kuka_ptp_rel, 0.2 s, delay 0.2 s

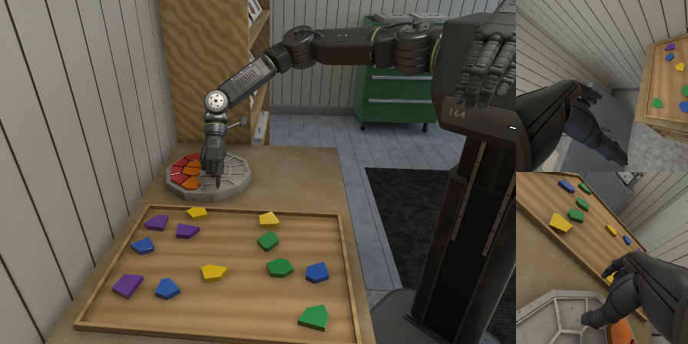R joints 72 81 -99 71 138 -49 -82, 462 -517 71, 1 0 -100, 68 73 1, 42, tips 13 2 104, 13 76 106, 6 37 62, -8 34 55, -18 33 50. L joints 154 30 -114 122 106 -70 85, 409 43 440, 0 0 -100, -100 0 0, 81, tips 13 10 103, 18 -89 104, 3 -90 105, -11 -90 102, -24 -88 86. Torso joints 768. Base. Camera 925 204 586, -55 -66 -51, -76 65 -1

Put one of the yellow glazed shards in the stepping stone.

R: PTP_REL {A1 1.88, A2 -4.08, A3 -1.94, A4 -0.74, A5 -2.07, A6 -7.41, A7 -8.75}
R: GRIP(41.7)
L: PTP_REL {A1 -0.03, A2 -0.02, A3 -0.05, A4 0.14, A5 -0.10, A6 0.09, A7 0.16}
SET_torso({t1 0.9})
